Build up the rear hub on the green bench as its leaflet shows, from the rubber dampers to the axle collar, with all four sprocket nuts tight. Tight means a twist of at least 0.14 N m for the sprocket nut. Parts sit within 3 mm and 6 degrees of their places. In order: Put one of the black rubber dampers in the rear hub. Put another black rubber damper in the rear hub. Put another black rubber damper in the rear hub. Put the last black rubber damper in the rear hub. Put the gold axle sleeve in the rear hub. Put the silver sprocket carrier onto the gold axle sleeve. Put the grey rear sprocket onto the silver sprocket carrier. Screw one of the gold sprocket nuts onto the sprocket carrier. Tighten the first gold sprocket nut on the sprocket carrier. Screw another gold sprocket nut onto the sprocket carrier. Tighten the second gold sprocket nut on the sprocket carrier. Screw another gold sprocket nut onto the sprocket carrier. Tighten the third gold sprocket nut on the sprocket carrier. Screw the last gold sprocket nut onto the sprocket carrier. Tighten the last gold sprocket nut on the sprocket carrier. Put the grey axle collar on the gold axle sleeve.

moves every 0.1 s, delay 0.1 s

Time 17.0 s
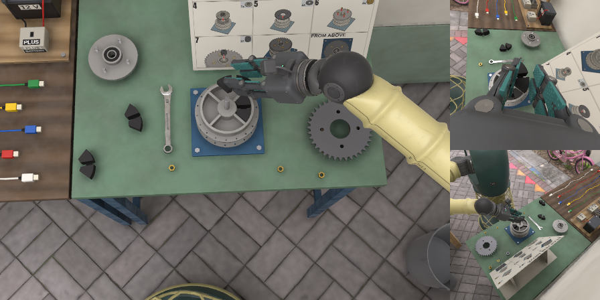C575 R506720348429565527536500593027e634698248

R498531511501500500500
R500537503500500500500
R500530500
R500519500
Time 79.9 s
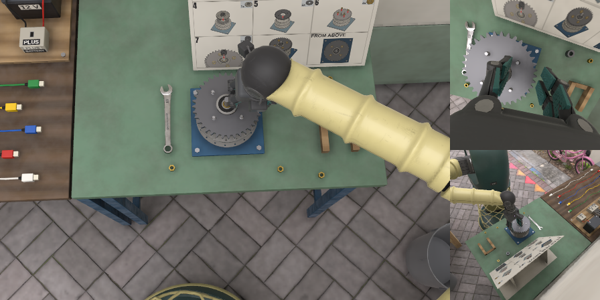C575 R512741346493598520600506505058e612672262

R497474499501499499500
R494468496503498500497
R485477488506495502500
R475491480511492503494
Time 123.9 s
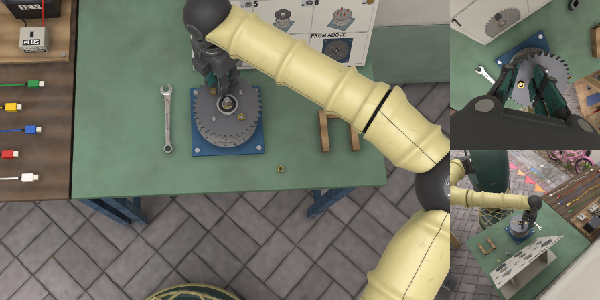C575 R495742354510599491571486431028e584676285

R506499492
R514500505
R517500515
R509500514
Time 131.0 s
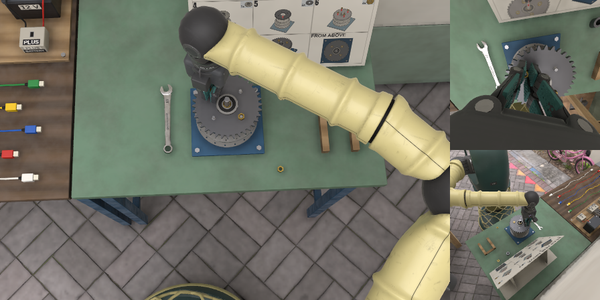C575 R492743350504600497592495462007e589680284

hold
hold
R499502501501522500500
R499502500502543499500
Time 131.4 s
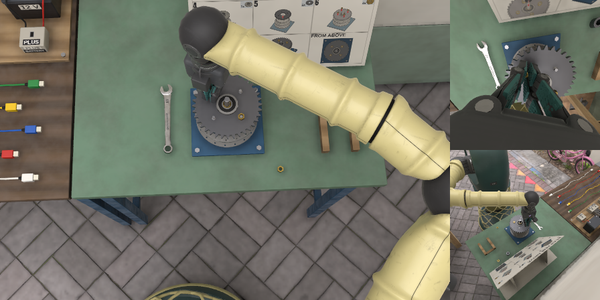C575 R492743350504600496590495458006e589680284

R499502500502544498500e497487496
R499502500501535498500
R499501501501522499500
hold
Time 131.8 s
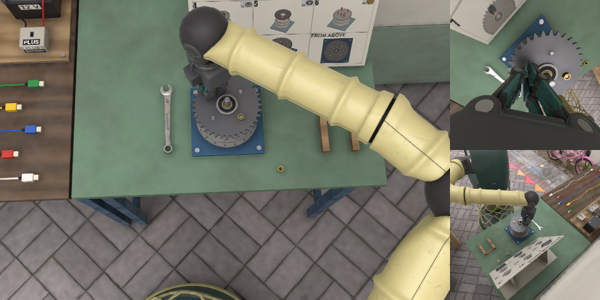C575 R492743350504600497551495414006e587674282

hold
R499501501500502500513
R499500501
R499499500
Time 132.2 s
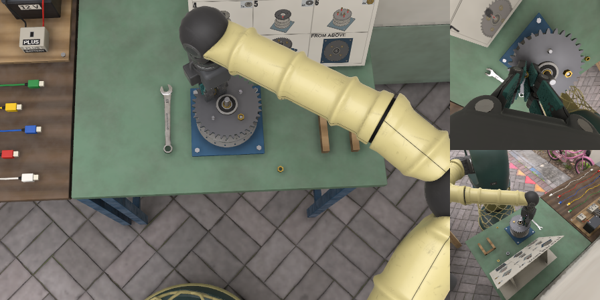C575 R492743350504600496549495413016e587674282

R500498499
hold
hold
hold
R499492500
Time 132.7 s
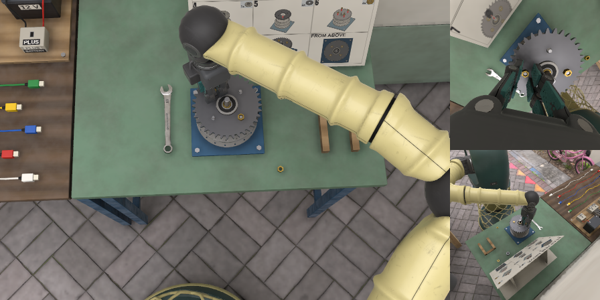C575 R492742350504600497549495413019e587673282

R500483500
R501470500501499500500
R505464501502497499503
R516473503506492497500e510489488
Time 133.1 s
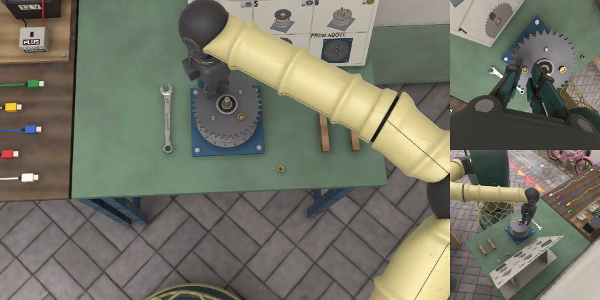C575 R492735350504600497549496413019e587670280

R529489506510486496507
R542506510514481495500
R550516512517477493504
R553520513518475492500
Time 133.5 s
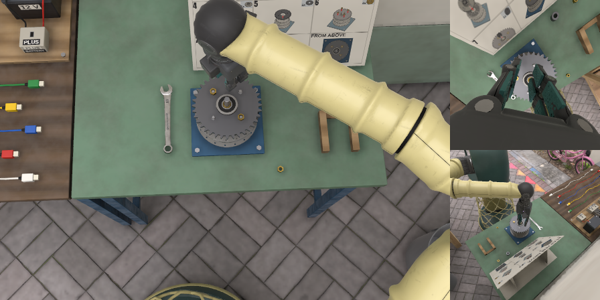C575 R507730354509598516569506428029e600668270

R554521513519474492504
R554522513519474492500e552525464
R554521513519474492504
R553521513519474493500
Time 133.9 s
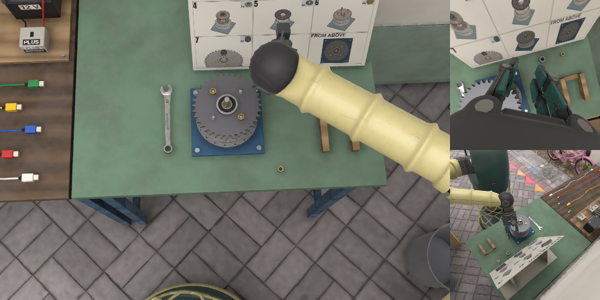C575 R531739360508588546592511463037e622678255

R552521512519474493504
R551520511519475493500
R548520511517477493500
R536519508513482495500
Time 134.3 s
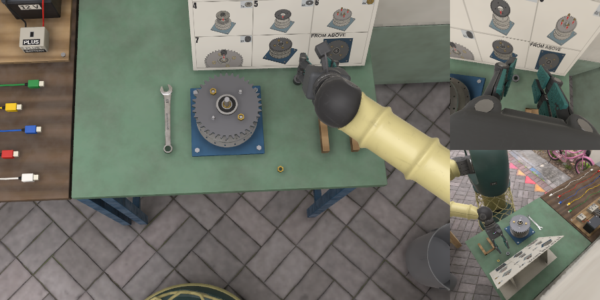C575 R551747365496574567600507499043e637689240

R523518505509488497500
R510518503505494499500
R503517501
R500511500
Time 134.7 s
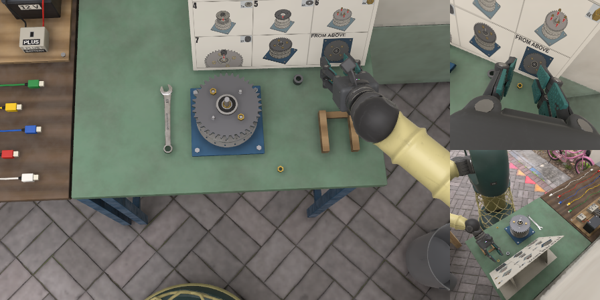C575 R562756367485564575598500519043e644699231

hold
hold
hold
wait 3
R500504502500501499492
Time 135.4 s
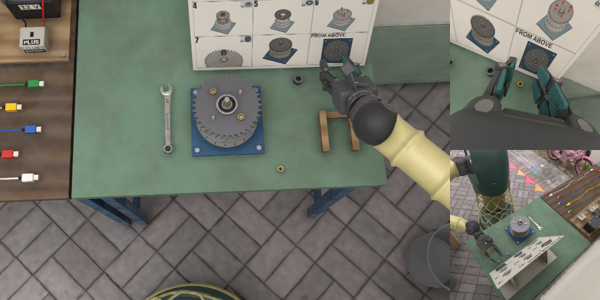C575 R562758367485564575598500519043e644699231

R499510504500501499483e499510506
R499515505e499513507
R500518504500501500500e498509507
R500514503e500507503
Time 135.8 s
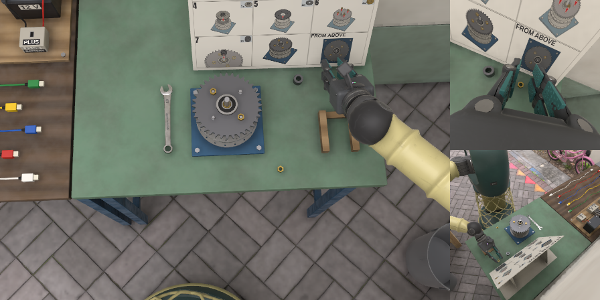C575 R562763369487564575598500518026e644703233

R499512501
hold
R500502499
R499500499
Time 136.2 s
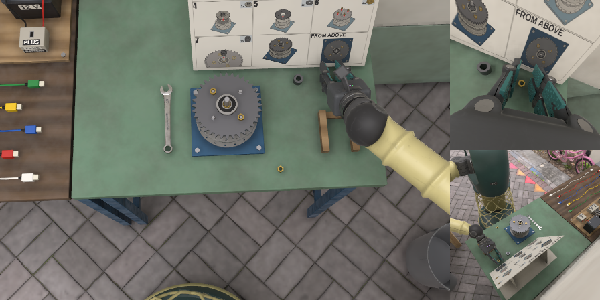C575 R562767369487564576599500517026e644705234

R499500500500500500474
hold
hold
hold
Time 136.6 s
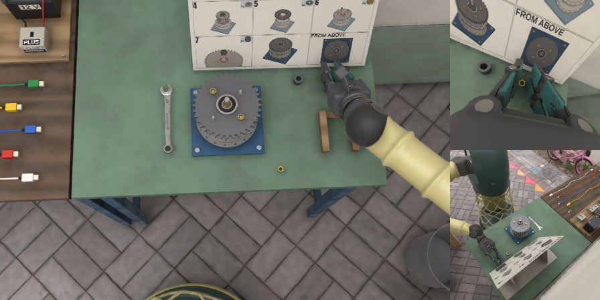C575 R562767369487564576599500517012e644705234

hold
hold
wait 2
R500492500
R499482500
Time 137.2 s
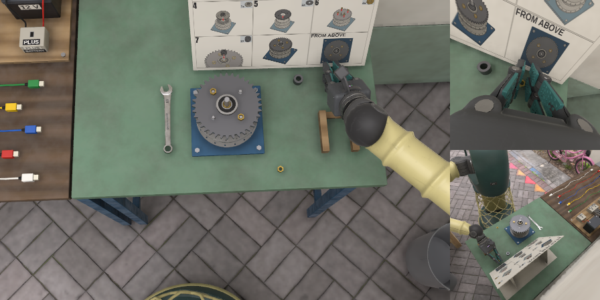C575 R562767369487564576599500517012e644705234

R498467499
R497456498500499500500
R489455493500496500500
R478461488500491500500
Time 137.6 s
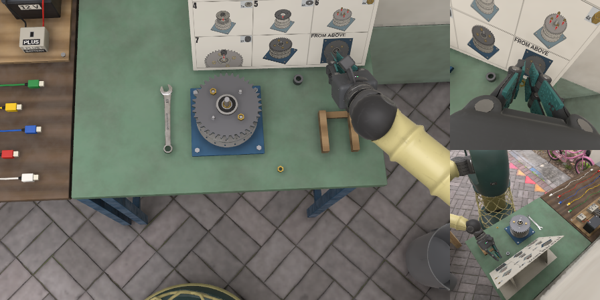C575 R561752368486564576598500518012e643698232

R465471481500486499500e499486495
R454480474500482500500e499491497
R448485471500479500500e498491499
R446487469499478500500e497493502
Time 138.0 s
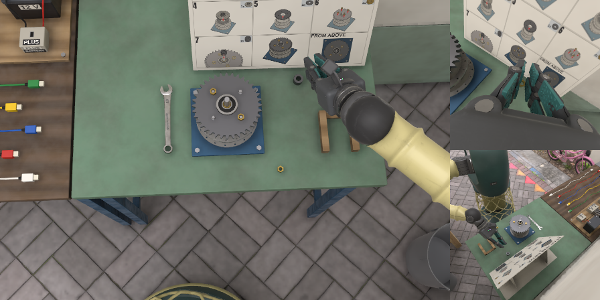C575 R545740359470564571592499540012e643691230

R445488469499477500500e496495506
R445488469500477501500e495497509
R445488468500477501500e494499512
R446488469499478500500e493504517
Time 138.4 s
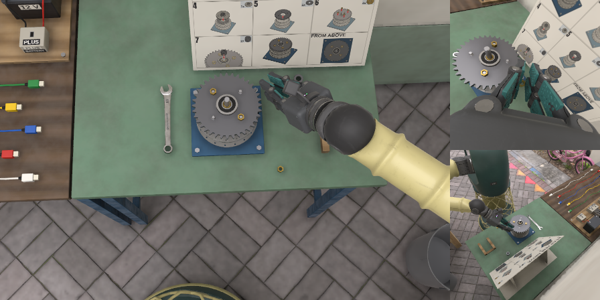C575 R521734345449564557574499568012e641687232

R448488470499479500500e491505520
R453490473500481501500
R465497480500485501500
R478505487499490501500
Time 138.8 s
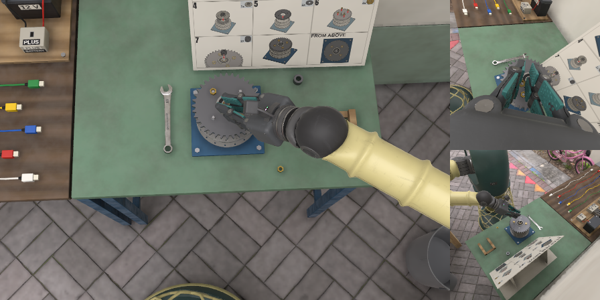C575 R500729333434564539551499586012e637688240

R488511494
R496515498500498500500
R499510499
R500503500
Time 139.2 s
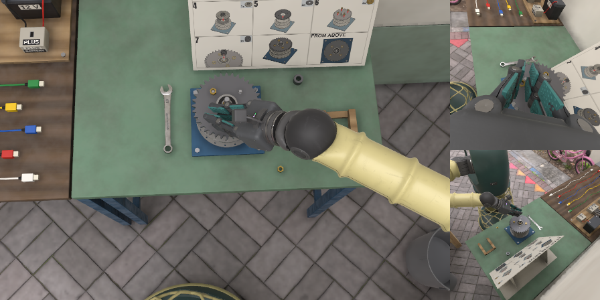C575 R496734330432564534545500589012e635692244

hold
hold
hold
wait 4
R496501505
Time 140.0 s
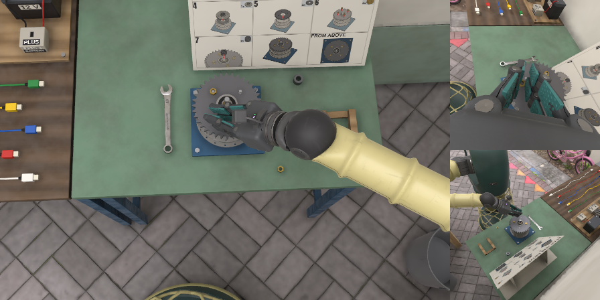C575 R496734330432564534545500589012e635692244

R492503509
R490504511
R491504510
R495506505
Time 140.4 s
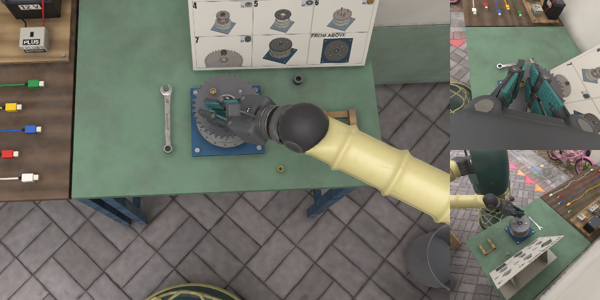C575 R492736334432564534545500589012e633692248

R498507501
R500507500
R500505500
R500503500
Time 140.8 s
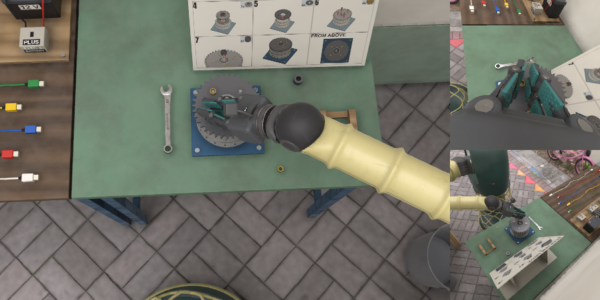C575 R492739335432564534545500589012e632692250

hold
hold
R499502500500509500500
R499502500500517500500e493468495
R499502500499520499500e493477499
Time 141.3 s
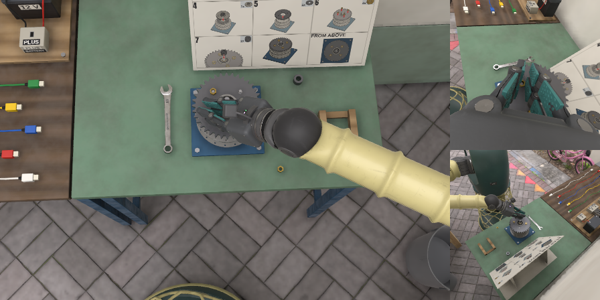C575 R492739335435564541553500585012e631689249

R500503500499520499500
R500503500499521500500e492494508
R500503500499523500500
R500503500499526501500
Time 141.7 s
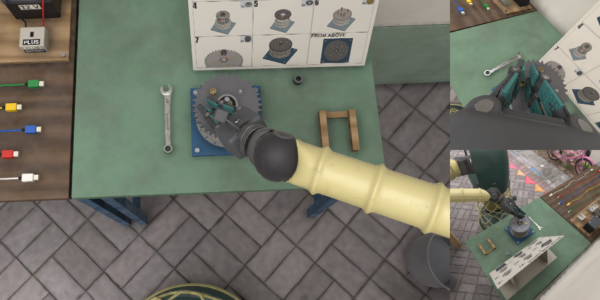C575 R492738335455564562580499560012e627682251

R499502501499525501500
R499500501499515501500
R499498500
hold
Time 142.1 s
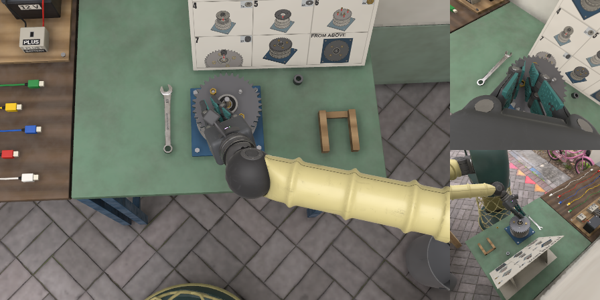C575 R492738335470564571592499540012e622680256

hold
R499498500500500500510
R499498500500500500506
hold
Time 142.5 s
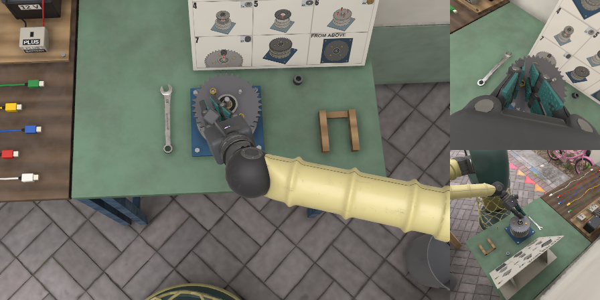C575 R492738335470564571592500540018e622680256

hold
R500499500
R500495500499500500500
R501492499497499498500
R502493497493496493503e493482497
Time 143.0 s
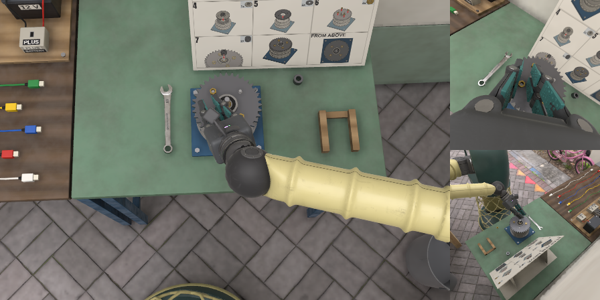C575 R492736335470565570592500540018e621677256

R503496496488494488504e487474499
R504498494482492483500e480470503
R505498493479491480503e474470508
R505497492478490479500e470475513
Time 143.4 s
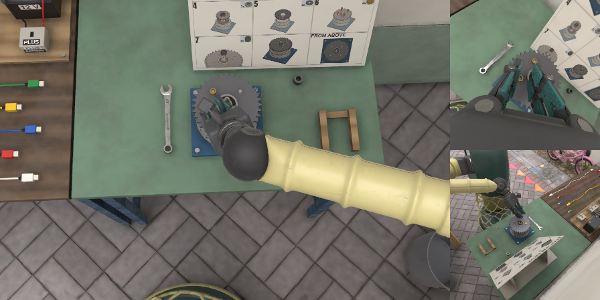C575 R494735334477580555587492548022e617669256

R505496492477489479500e468480517
R505497492478490480500e467485520
R505499494481492482503
R503509496487494487500
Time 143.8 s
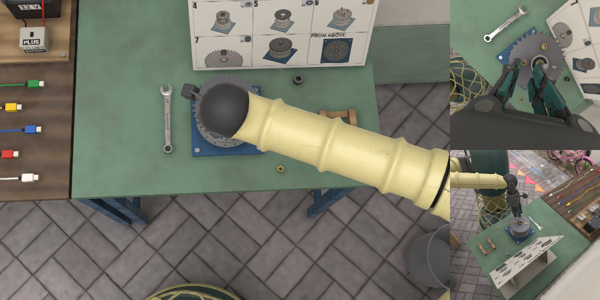C575 R496733330498597524575486565025e604660262

R502517497492496492500
R502519499
R500515500
R500508499
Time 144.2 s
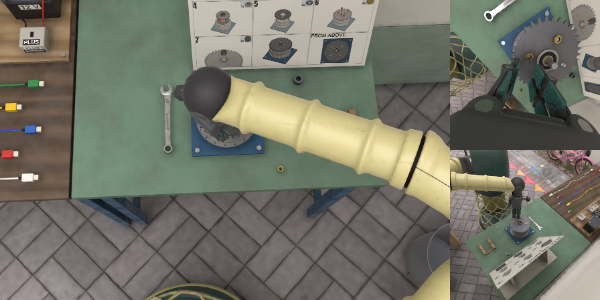C575 R498739329509599510569486571028e597660268

hold
R500500500
hold
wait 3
R503500504
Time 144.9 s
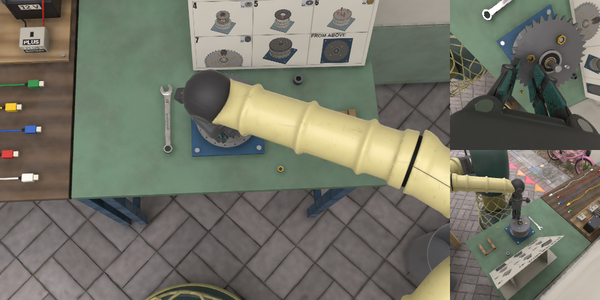C575 R498741329509599511569486571028e597661268

R503500509499500500500
R491500519
R477500527
R471500529
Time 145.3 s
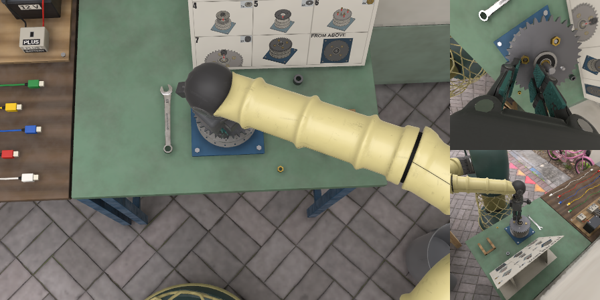C575 R495741334509599509569487571028e591662273

R477501518
R506500487
R532500460e538497473
R532498469
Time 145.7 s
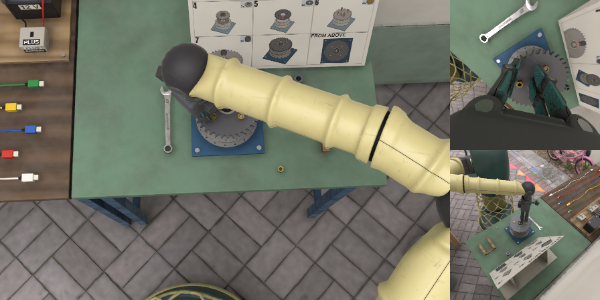C575 R490742337510599509569487571028e588661274

R514500497
R490502520
R476501527
R472500528
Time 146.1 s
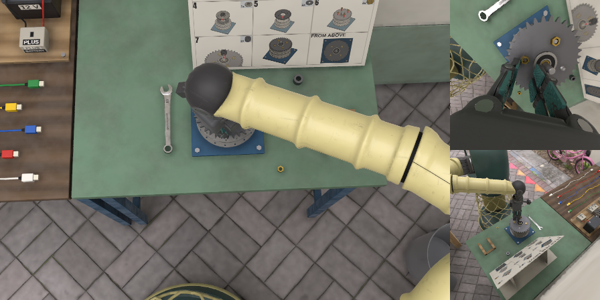C575 R496741333509599509569487572029e595662270

R477501518
R505501488
R532500460
R533498468
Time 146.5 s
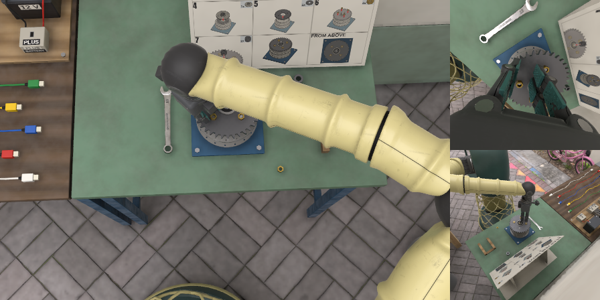C575 R490742338510599508569487571028e588662275

R514499496
R490502520e490506511
R475501528e475507522
R472501528
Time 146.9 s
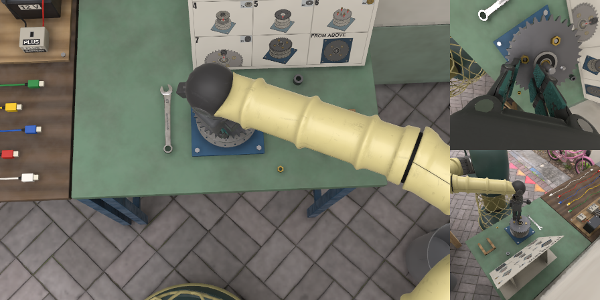C575 R495741334509599509569487572028e592663273

R478501517
R505501488
R531501460
R532498469
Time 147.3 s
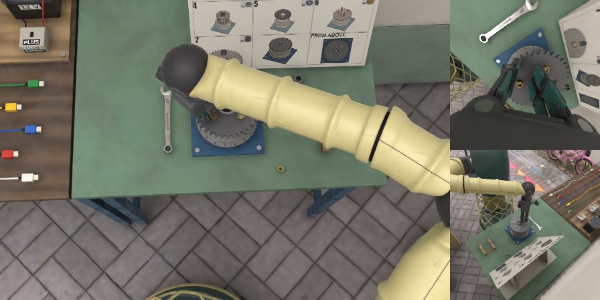C575 R490742337510599509569487571028e589662275

R514499497
R490502520
R476501527
R473500527
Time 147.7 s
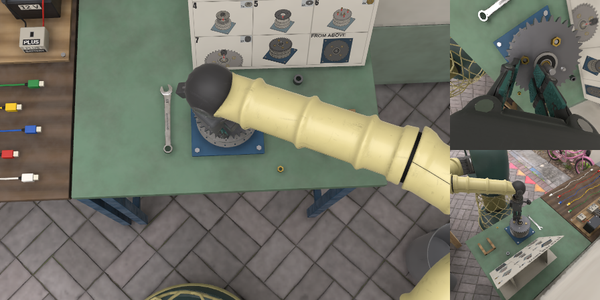C575 R496742333509599509569487572029e595662270

R475500520
R491500499500501501500
R508499479499500502500e519503490
R514498481499500502500e521503489
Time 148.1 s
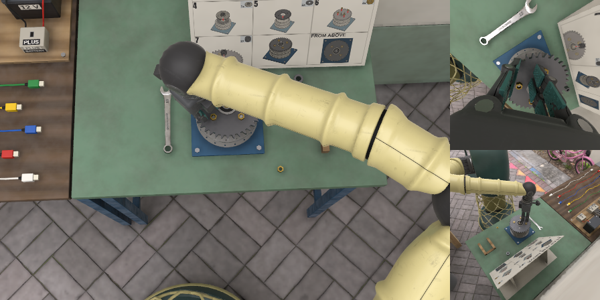C575 R488742338509599508569488571028e589663275

R510499494
R502501500
hold
hold
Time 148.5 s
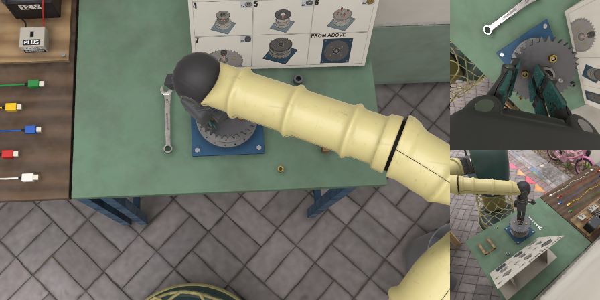C575 R492742335508599507569490571028e592663273

hold
hold
hold
R500499500
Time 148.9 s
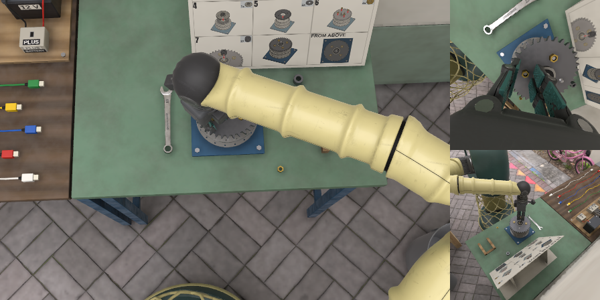C575 R492742334508599507570490571028e592663273

hold
R501500498
R510501488502499499500
R519501481503499498500
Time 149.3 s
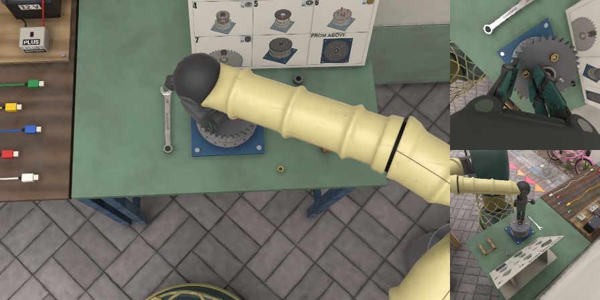C575 R494742332508599508569488571028e594662272

R518499489
R509499504
R491501519
R477501527
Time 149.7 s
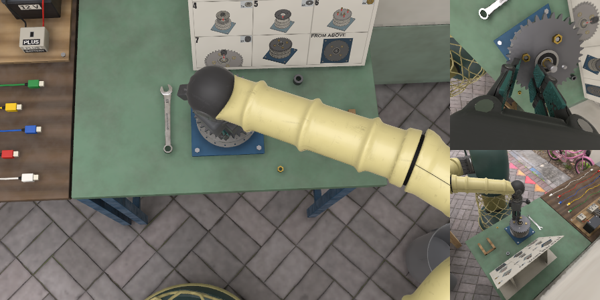C575 R498742331509599510569487572029e597662268

R471501529
R474501521
R491500500
R508500482
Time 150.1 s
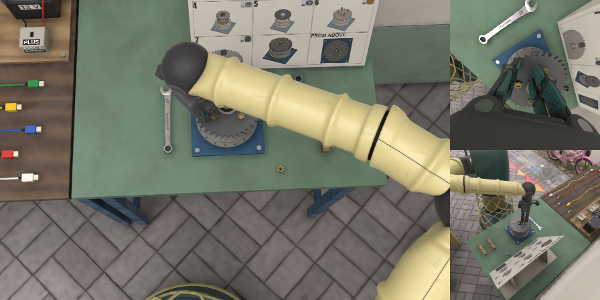C575 R488742340509599509569487572028e586662277

R514499488
R510499505e507505499
R496501517
R485501518
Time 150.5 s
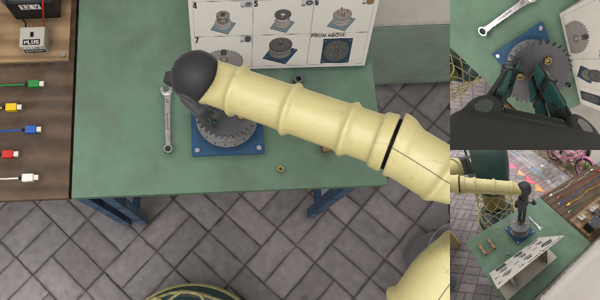C575 R491742338509599509569487572029e589663275

R487501510
R494501496
R505499485
R514499484
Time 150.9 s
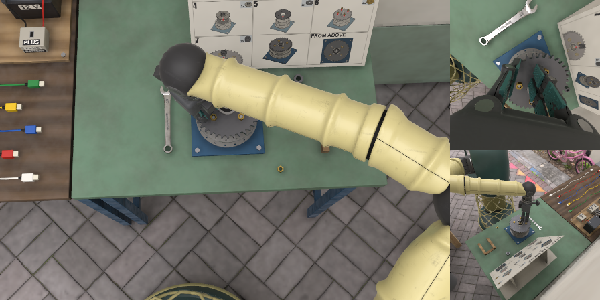C575 R488742339509599509569487571028e585663277

R514500494
R507500506
R494500515
R485500518
